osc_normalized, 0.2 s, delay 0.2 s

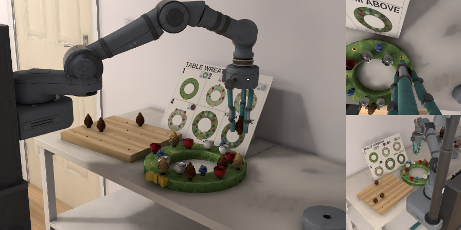R 571 -374 140, 0 0 -100, 82 -57 0, 31. Camera -645 -1271 649, 68 67 -30, 70 -71 1

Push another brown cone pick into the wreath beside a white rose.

[-0.005, 0.000, -0.146, 0.000, 0.000, 0.000, 0.60]
